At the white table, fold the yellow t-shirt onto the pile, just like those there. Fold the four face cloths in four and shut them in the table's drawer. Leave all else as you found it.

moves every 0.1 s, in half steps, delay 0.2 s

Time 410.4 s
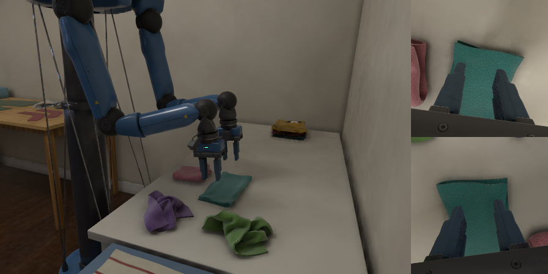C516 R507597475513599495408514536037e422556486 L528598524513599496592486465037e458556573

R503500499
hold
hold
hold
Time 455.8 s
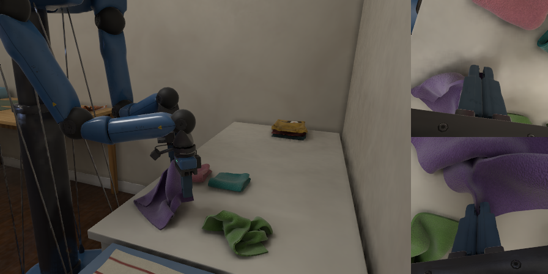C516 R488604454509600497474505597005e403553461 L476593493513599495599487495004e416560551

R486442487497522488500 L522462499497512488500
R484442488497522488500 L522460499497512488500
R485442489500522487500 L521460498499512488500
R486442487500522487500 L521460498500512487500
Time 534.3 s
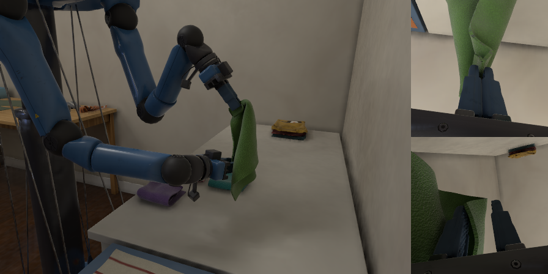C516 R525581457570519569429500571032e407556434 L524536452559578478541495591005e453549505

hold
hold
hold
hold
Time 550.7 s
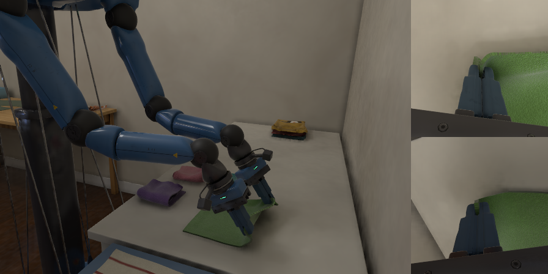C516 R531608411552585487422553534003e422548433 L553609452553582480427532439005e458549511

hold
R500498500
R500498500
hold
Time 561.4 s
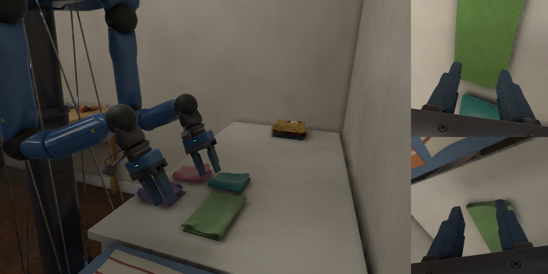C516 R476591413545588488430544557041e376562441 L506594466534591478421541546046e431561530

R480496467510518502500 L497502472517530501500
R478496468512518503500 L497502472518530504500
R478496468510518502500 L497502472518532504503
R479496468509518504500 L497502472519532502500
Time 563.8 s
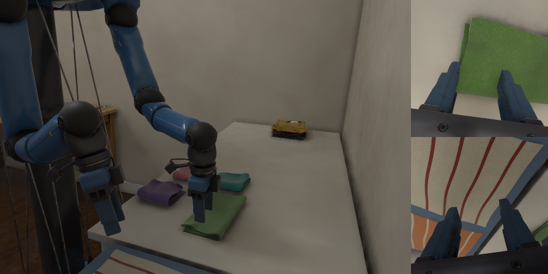C516 R455588382528595489488515598050e382562436 L501608428504599511539488591049e456538487

hold
hold
hold
hold
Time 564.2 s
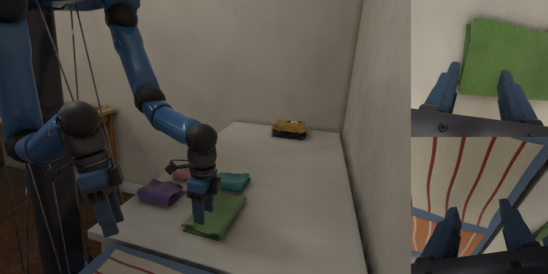C516 R455588382527596489488514598050e382562436 L501608428504599511540488591049e455538487

L499526497
L499550497
L500544500
L500526500500498500500
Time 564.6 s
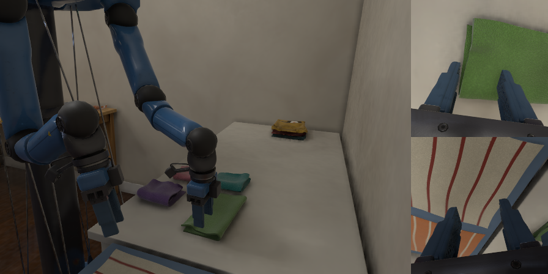C516 R455588382527596489488514598050e382562436 L501614428504599511540488591049e456536486

L500516500
L499514502
L499510502
L500502500
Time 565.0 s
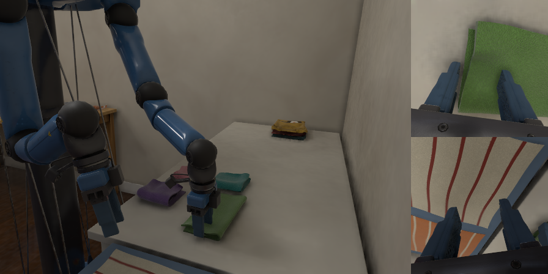C516 R455588382527596489488514598050e382562436 L501619428504599511539488591049e458534484

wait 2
L500500500
L500504500
L500506500
L499504502
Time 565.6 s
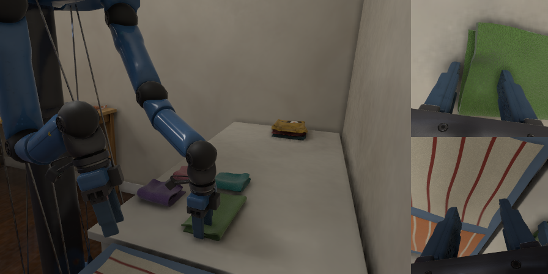C516 R455588382527596489488514598050e382562436 L501620428504599511539488591049e458534484

L499504502
hold
hold
hold
L499506502500500500493
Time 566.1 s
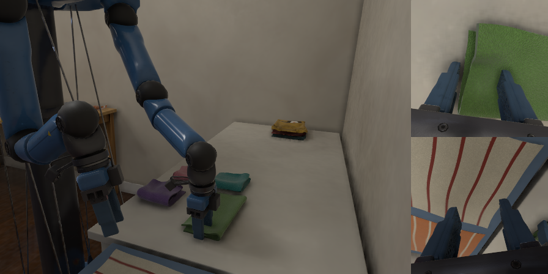C516 R455588382527596489488514598050e382562436 L501620428504599511539488591049e458533484

hold
L499504502
hold
L499504502502500501497
hold
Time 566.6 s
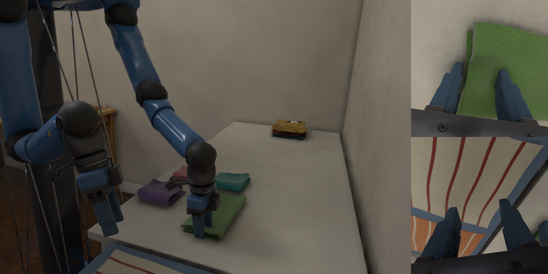C516 R455588382527596489488514598050e382562436 L501620428504599511539488591042e458534484

L500504500500500500494
L500506500
L499506502499500502492
hold
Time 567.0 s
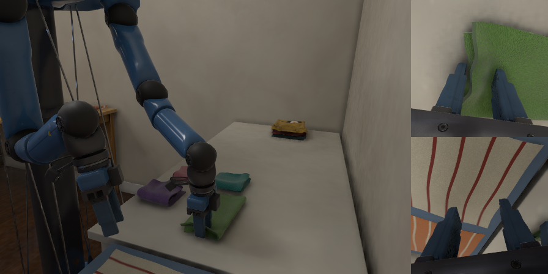C516 R455588382527596489488514598050e382562436 L502620428504599512539487591034e458533483

L497506501
hold
L497506501500502500492
hold
L497506501500500500490
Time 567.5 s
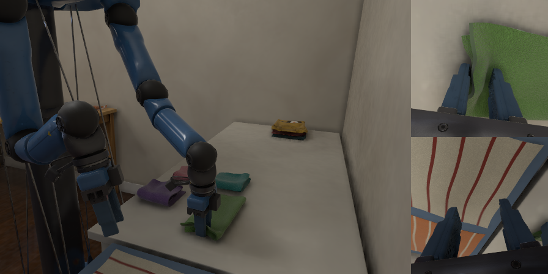C516 R455588382527596489488514598050e382562436 L502620428504599512539488591021e458533483

L497506501499500502490
L497508501499500502493
L499508502499500502493
L499506502500500500495
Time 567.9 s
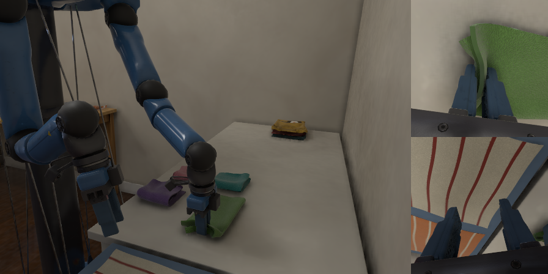C516 R455588382527596489488514598050e382562436 L502620428504599512539488591010e458533483

L499506502500500500495
L498508504499500502495
hold
hold
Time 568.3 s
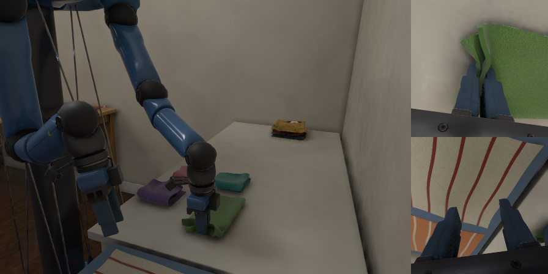C516 R455588382527596489488514598050e382562436 L502620428505599512539487591009e458533483

L499496506495500502500
L501484512489500504500
L502478514489500506500
L502474514489502506500
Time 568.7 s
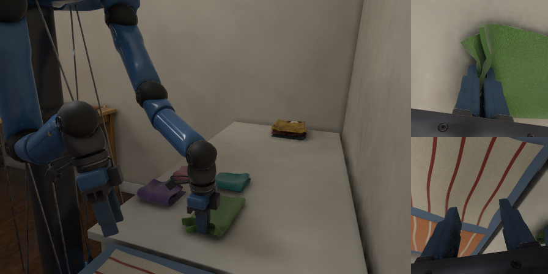C516 R455588382527596490488514598050e382562436 L502618428504600508539491592008e456538488

L505472513484500506500
L506472516481500509500
L507472519478500510500
L508472517478500510500
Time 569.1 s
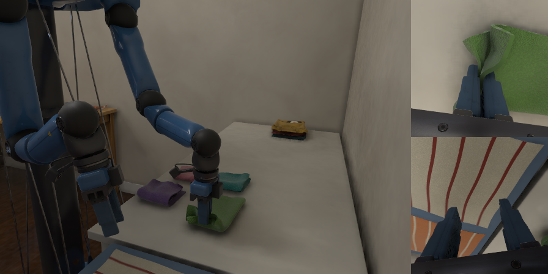C516 R455588382527596490488514598050e382562436 L503613431499600497540503592007e455544497

L508470517479500508500
L508472517479500508500
L507478519476500509500
L510484522475500511500
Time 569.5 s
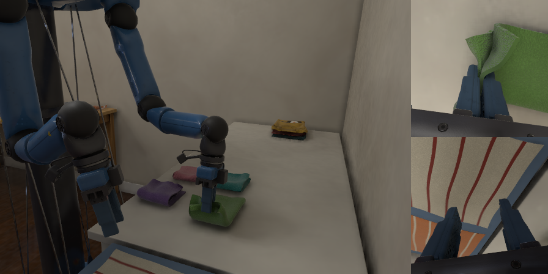C516 R455588382527596490488514598050e382562436 L504606435493598481539520590007e454549505

L511486525475500511500
L511484525475500511500
L511484525476500509500
L512486526476500509500
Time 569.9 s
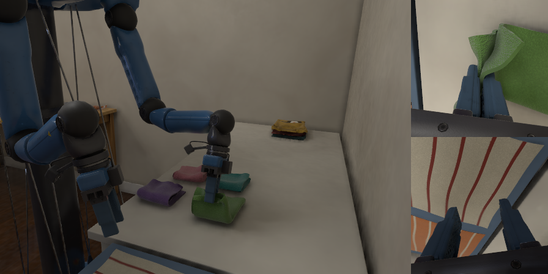C516 R455588382527596490488514598050e382562436 L507602440486592463537540584007e453552513

L514494533473500512500
L518502541470500513500
L521504545468500512500
L518504541471500511500
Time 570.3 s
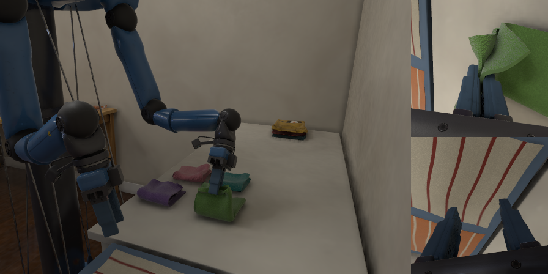C516 R455588382527596490488514598050e382562436 L510600447479581446533558574007e454554521

L510502527483500508500
L503500508495500502500
hold
hold
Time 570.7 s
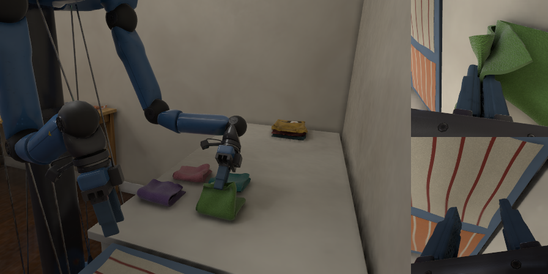C516 R455588382527596489488514598050e382562436 L513601454474570433529572563007e455555525

hold
hold
L509506515494500504500
L515512529487500505500
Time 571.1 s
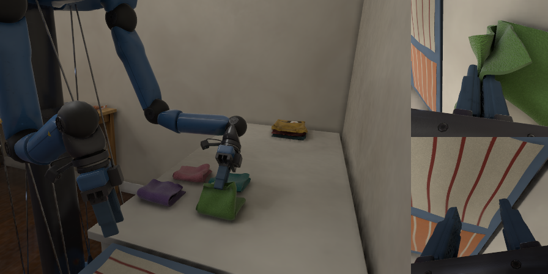C516 R455588382527596490488514598050e382562436 L513601454474570433529571564007e455555525

L517514534484500506500
L517514534486500507500
L514518531489500506500
L512524526492500503500
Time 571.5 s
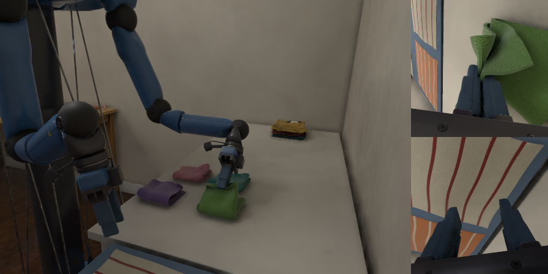C516 R455588382527596489488514598050e382562436 L516604460472562427526578557007e458554527

L511528523495500502500
L511526523495500502500
L507514514
hold
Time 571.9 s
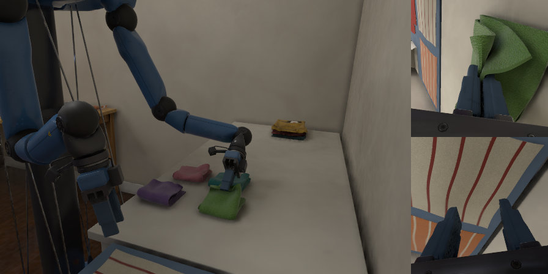C516 R455588382527596489488514598050e382562436 L519609466470557424524582552007e463551529

hold
hold
L500498500500500500506
L500498500500500500519
hold
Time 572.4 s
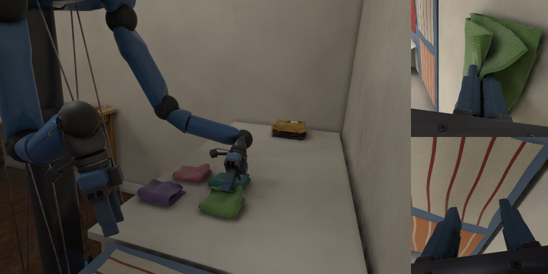C516 R455588382527596489488514598050e382562436 L519610467470557423524582551007e463551529

L501496503498500499521
L508488521
L516480542500500500504
L520478553
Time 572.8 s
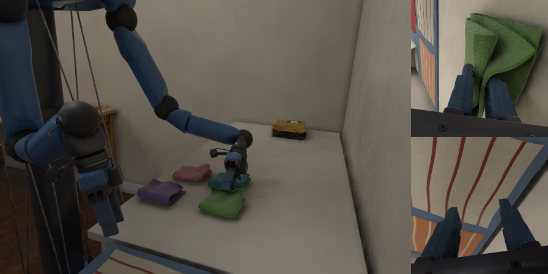C516 R455588382527596489488514598050e382562436 L519610467470557423524582551026e463551529

L519478550503500499503
L504474530512498492500
L488472512524496487504
L479470503529494485500
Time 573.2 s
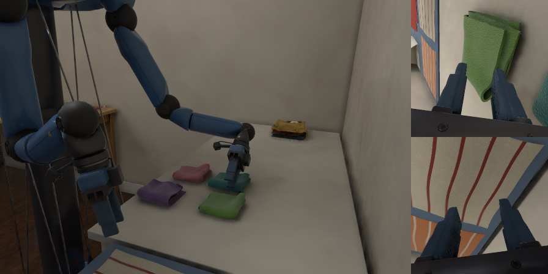C516 R455588382527596489488514598050e382562436 L524605478471559424525581553033e462552533

L479470502529494485504
L481470502529496485500
L482470505529496485504
L482470505529494485500
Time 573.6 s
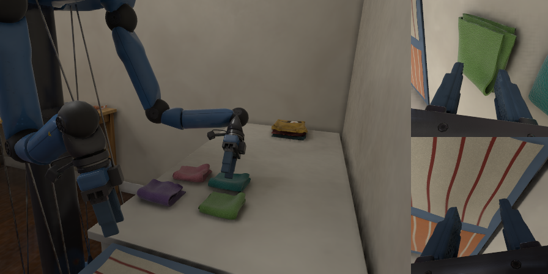C516 R455588382527596490488514598050e382562436 L520599479481574436530566568041e453556533

L485472504526494486500
L490482502517498492500
L495494502505500498500
hold
